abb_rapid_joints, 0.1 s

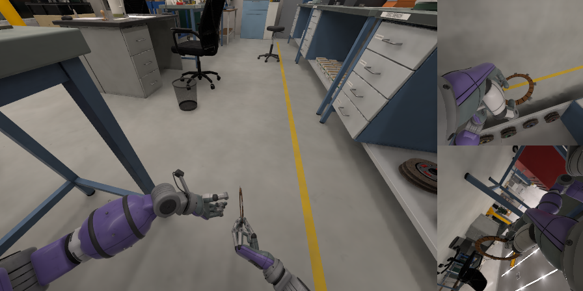R joints 39 29 -43 86 -10 36 -65, 478 -20 336, 95 32 3, -33 94 7, 0, tips 14 39 124, 24 49 125, 5 52 125, -10 42 56. L joints 52 41 -37 113 59 -46 147, 515 39 395, 42 -91 -7, 3 -7 100, 19, tips 17 -24 107, 17 -71 108, 6 -43 74, -10 -40 66. Torso joints 24. Base. Head 14 45. Camera 285 19 894, 69 17 -70, 24 -97 0
T_ROB_R: MoveAbsJ [39.5,29.5,-43.2,86.3,-9.7,36.5,-64.9], vmax, fine, tool0;
T_ROB_R: g_MoveTo 0.0;
T_ROB_R: Set_thumb [13.8,38.6,124.0];
T_ROB_R: Set_index [24.0,49.5,125.4];
T_ROB_R: Set_middle [5.2,52.3,125.3];
T_ROB_R: Set_ring [-10.2,42.0,55.8];
T_ROB_L: MoveAbsJ [51.6,41.0,-36.8,113.5,58.5,-45.6,147.2], vmax, fine, tool0;
T_ROB_L: g_MoveTo 18.6;
T_ROB_L: Set_thumb [16.7,-23.5,106.5];
T_ROB_L: Set_index [16.8,-70.8,108.1];
T_ROB_L: Set_middle [6.0,-43.5,74.1];
T_ROB_L: Set_ring [-10.1,-40.5,66.2];
Set_torso [24.3];
Set_base [0.0,0.0,0.0];
Set_head [13.8,44.6];

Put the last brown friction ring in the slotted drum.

T_ROB_R: MoveAbsJ [39.4,29.5,-43.2,86.3,-9.7,36.5,-65.0], vmax, fine, tool0;
T_ROB_R: g_MoveTo 0.1;
T_ROB_R: Set_thumb [19.4,69.9,108.4];
T_ROB_R: Set_index [18.2,33.2,117.6];
T_ROB_R: Set_middle [5.0,37.3,116.7];
T_ROB_R: Set_ring [-10.2,41.6,56.5];
T_ROB_L: MoveAbsJ [48.9,45.2,-35.0,115.0,62.5,-43.4,144.6], vmax, fine, tool0;
T_ROB_L: g_MoveTo 18.7;
T_ROB_L: Set_thumb [17.0,-24.1,106.5];
T_ROB_L: Set_index [16.9,-70.9,108.1];
T_ROB_L: Set_middle [6.0,-43.5,74.2];
T_ROB_L: Set_ring [-10.1,-40.5,66.3];
Set_base [0.0,-0.1,0.0];
